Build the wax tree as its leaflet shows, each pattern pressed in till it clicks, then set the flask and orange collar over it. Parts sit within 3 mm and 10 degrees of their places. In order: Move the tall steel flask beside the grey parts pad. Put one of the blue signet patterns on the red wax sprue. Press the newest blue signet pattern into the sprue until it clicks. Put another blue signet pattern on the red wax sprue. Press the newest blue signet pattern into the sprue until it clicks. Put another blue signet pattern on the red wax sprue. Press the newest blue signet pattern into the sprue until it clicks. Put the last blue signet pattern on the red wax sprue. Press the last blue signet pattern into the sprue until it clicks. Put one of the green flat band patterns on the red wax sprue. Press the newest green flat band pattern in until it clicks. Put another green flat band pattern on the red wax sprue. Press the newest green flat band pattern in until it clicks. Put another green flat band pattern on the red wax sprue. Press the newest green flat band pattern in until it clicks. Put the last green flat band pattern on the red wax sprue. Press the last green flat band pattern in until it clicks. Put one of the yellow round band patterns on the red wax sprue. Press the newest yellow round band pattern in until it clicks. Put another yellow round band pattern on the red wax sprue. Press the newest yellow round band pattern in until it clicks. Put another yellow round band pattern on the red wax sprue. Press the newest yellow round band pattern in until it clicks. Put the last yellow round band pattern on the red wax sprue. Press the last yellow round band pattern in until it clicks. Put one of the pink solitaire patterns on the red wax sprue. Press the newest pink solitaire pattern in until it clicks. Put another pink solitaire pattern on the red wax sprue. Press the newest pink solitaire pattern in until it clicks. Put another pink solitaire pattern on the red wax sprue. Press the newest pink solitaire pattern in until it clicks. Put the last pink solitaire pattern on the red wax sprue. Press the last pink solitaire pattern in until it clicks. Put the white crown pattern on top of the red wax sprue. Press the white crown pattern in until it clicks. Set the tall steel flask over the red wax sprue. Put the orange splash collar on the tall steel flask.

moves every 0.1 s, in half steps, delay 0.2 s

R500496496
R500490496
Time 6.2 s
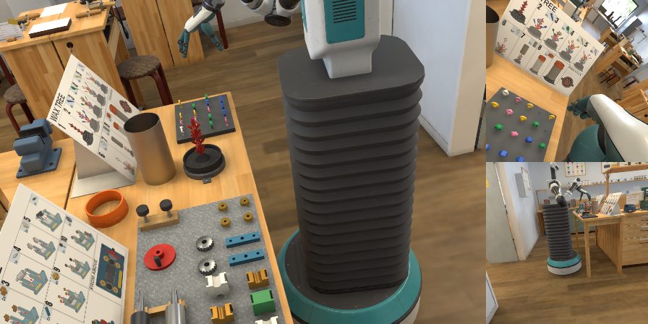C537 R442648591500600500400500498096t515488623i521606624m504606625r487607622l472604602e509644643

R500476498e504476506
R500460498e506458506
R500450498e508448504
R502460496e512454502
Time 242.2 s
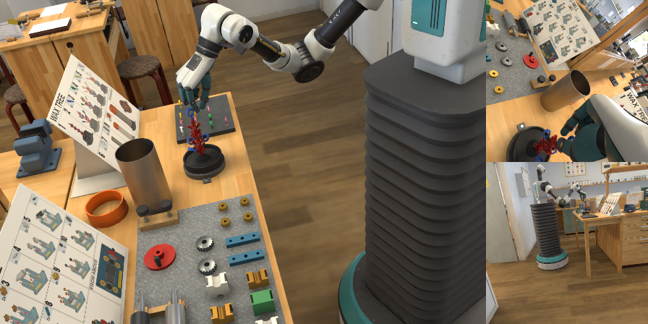C537 R446650506490599510424499435000t515539624i517554626m507543574r490540566l479539559e520651551

R504486498t500499499i500500499
R503474499t500493500i499509501
R493458503498500499500t500489500i498515501
R481446508494502494500t500489500i498518501
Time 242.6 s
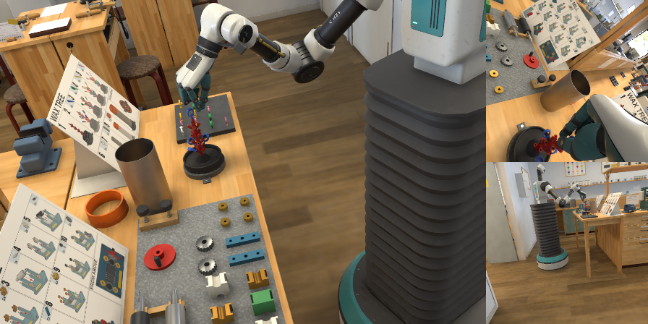C537 R446649506490599510424499435000t515539625i517550625m507543574r490540566l479539559e520651551

R470466515490504489500
R462502521485506486500i499505499
R470526519488506488500i500501499
R484526511492504493500
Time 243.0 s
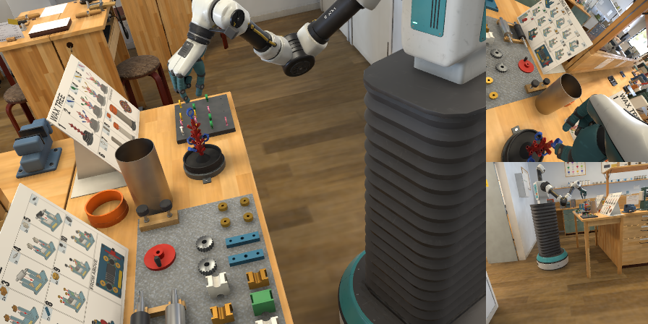C537 R443641507494600506423500436013t515527625i515567626m507544575r490540566l479539559e514645553

R496516502
hold
hold
R503498499
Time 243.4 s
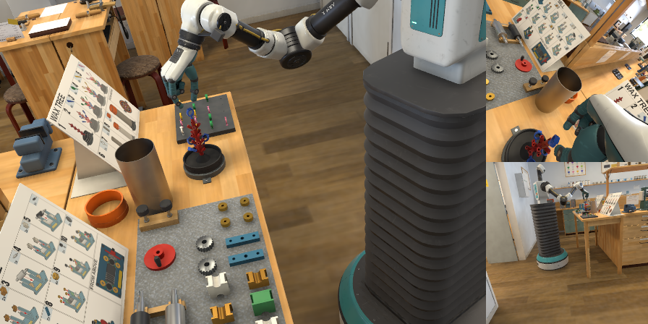C537 R438646510501600500421501438014t515526625i515567625m507544575r490540566l479539560e514642558

R503498499
hold
hold
R503506499
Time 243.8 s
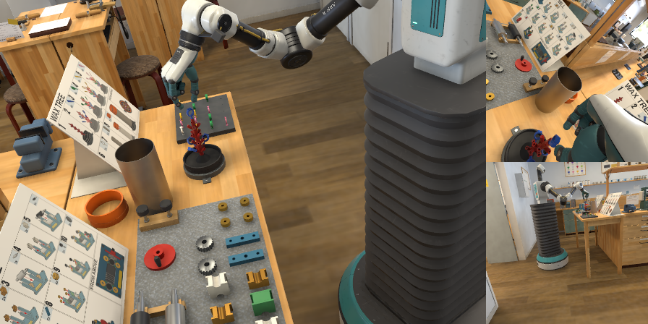C537 R438647510500600500421500438014t515526625i515567625m507544575r490540566l479539560e514643559

R502518501499504502500
R502526501
R503524499t500502500i500498500
R503518499t500505499i500496499m500500499r500500499
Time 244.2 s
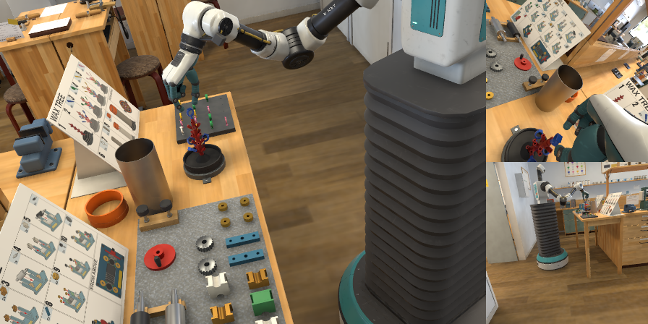C537 R438649511500600500420500440014t515526625i515567625m507544575r490540566l479539560e515643559

R503512499t500502500i500499500r499500500
hold
hold
Rt500502500i500498500m500500501
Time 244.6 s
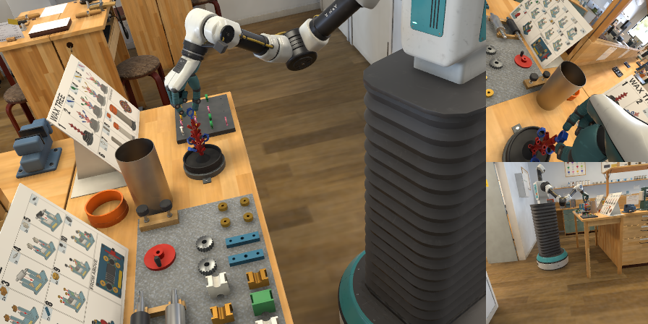C537 R438654511500600500420500440010t515529624i515565625m507544574r490540566l479539560e517645560

Rt500505500i500495500
Rr501500500
Rt500501500i500499500
Rt501505498i501496498m500500498r500500499l500500499
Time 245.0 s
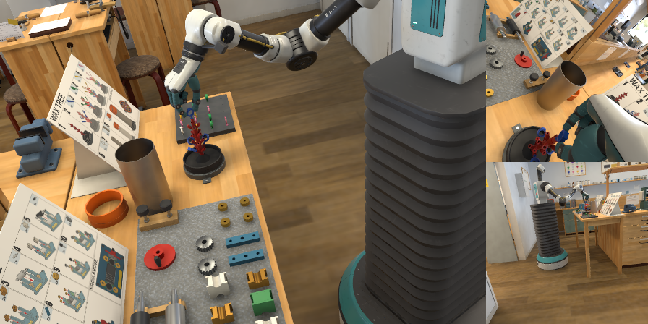C537 R438654511500600500420500440008t515530625i515564626m507543574r490540566l479539560e517645560

Rm500500497r500500497l500500497
Rt501506499i501494499m500500497
Rt500505499m500500497r500500497
Ri500495499m500500497r500501498l500501498
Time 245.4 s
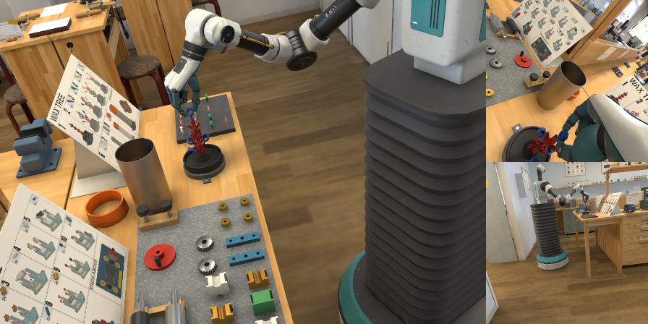C537 R438654511500600500420500440007t515531624i516563625m507544572r490540564l479539557e517645560

Rr500501498
hold
hold
hold
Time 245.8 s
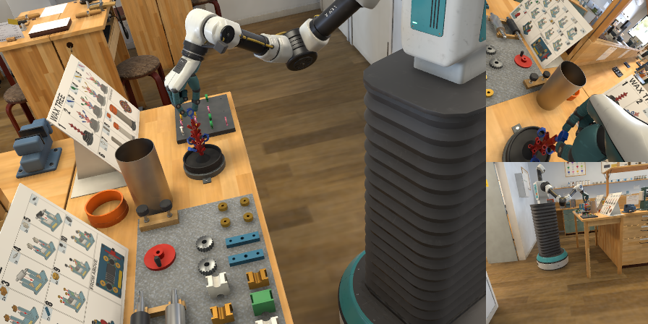C537 R438654511500600500420500440007t515531624i515563625m507544569r490541561l478540555e517645560

R503494499
R503490499
R501486498
R502482497
R504482498
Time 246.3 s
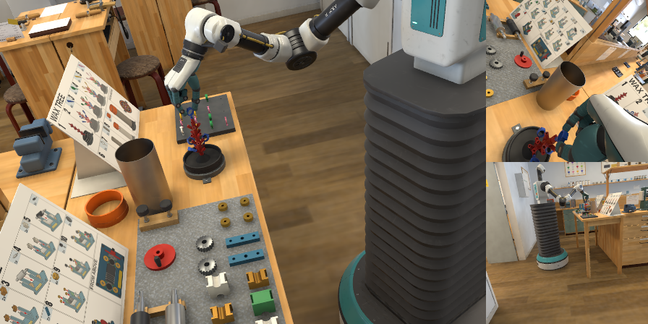C537 R438653511500600500420500440007t515531624i515563625m507544569r490541561l478540555e517645560

R504486498
R503492499
hold
hold
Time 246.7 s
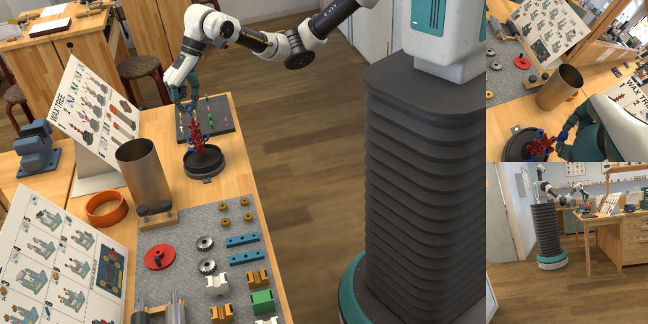C537 R438650510500600500420500440007t515531624i515563625m507544569r490541561l478540555e516644560

R507484497
R513472494
R534474483502498504500
R554494472507496509500
R563540465514490523500
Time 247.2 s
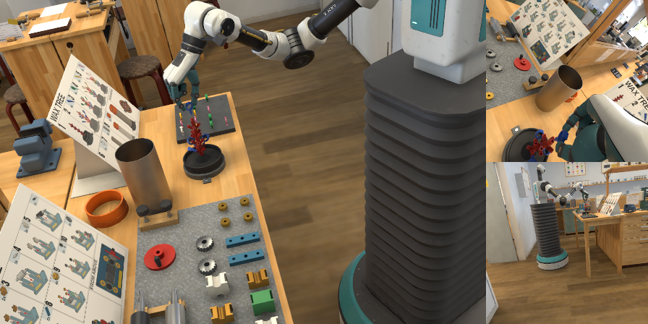C537 R439648510499600500420499440007t515531624i515563625m507544569r490541561l478540555e515643560

R558580470523484535500
R551592482533480543500
R541582494539478547500
R528566500544480543500
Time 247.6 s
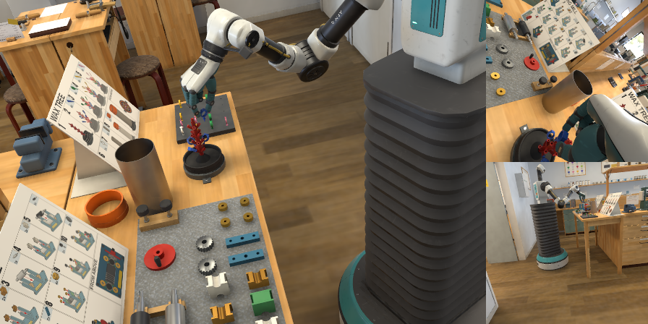C537 R449655505484598509425494434007t515531624i515563625m507544569r490541561l478540555e527656553

R515558498546484540500
R495546490540488531500
R479540485528492519500
R472528488515496509500
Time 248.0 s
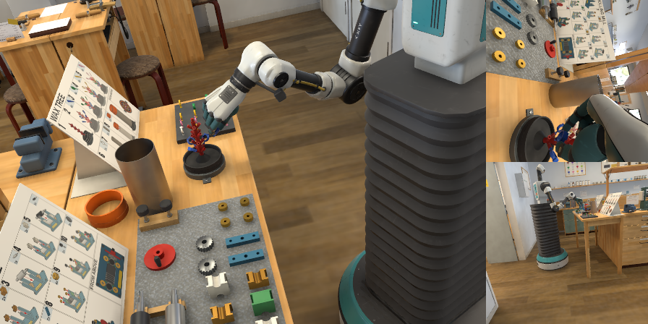C537 R454670505453583531437494422007t515531624i515563625m507544569r490541561l478540555e551669539

R480518495
R489506498
hold
hold
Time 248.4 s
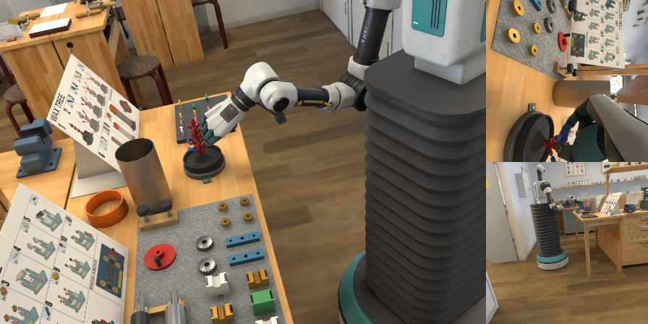C537 R449676503445573540440499420007t515531624i515563625m507544569r490541561l478540555e554670533

hold
R500500500501500505500
R496504500501500510500
R495506501
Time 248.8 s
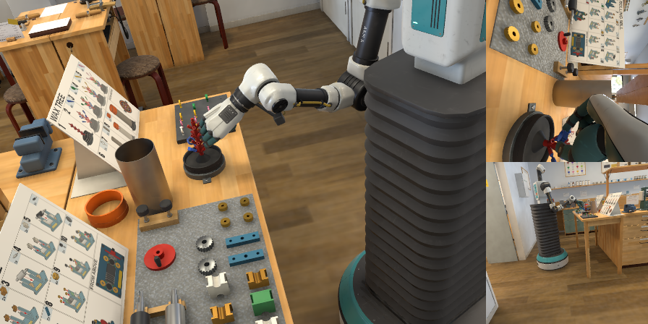C537 R449676503445574540440499420007t515531624i515563625m507544569r490541561l478540555e554670533

R493504503
R495504504
R496504502
R497504501
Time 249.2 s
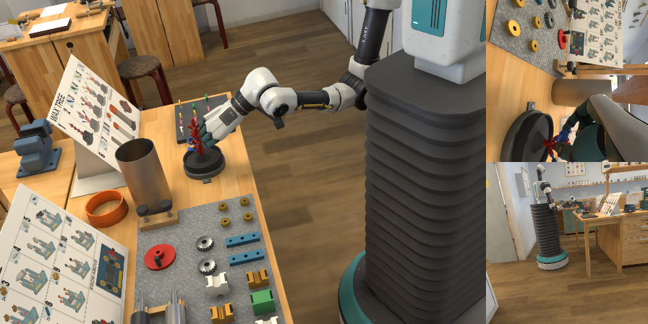C537 R447678504442571540441497420007t515531624i515563625m507544569r490541561l478540555e555670534

R497502501
hold
hold
hold
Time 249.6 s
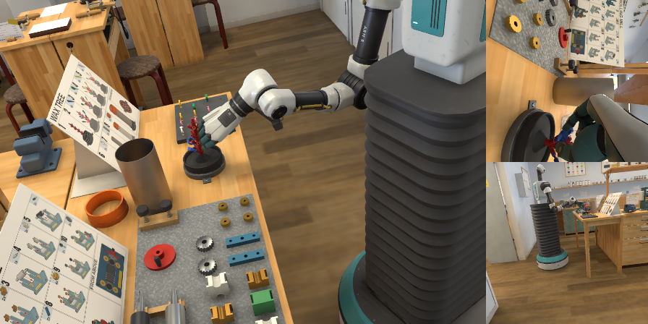C537 R446679505442571540440497420007t515531624i515563625m507544569r490541561l478540555e555670535

hold
hold
R501498498
hold
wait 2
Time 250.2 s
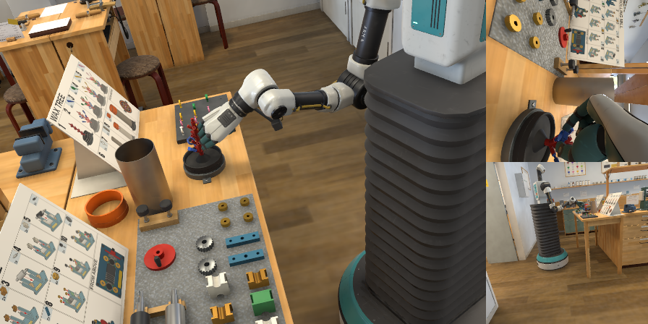C537 R446679505442571540441497420007t515531624i515563625m507544569r490541561l478540555e555670535

R500500500t501509498i501492498m500500499r500501499l501500499
R497500501m500500498
R499500502t500503499i500498499m500500499r500500499l500500499
R500498500t500498500i500502500m500500501r500499501l499500501
Rt500496500i500504500
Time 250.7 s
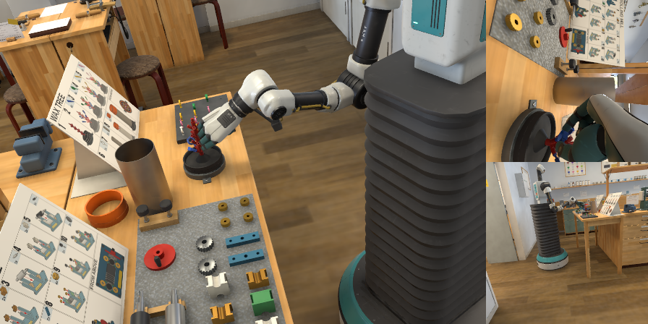C537 R446680505442571540441497420006t515532624i515562625m507544568r490541561l479540555e554670535

Rt500495500i500505500l500500501
hold
Ri500502500m500500502r500500502l501500501
Rl500500502
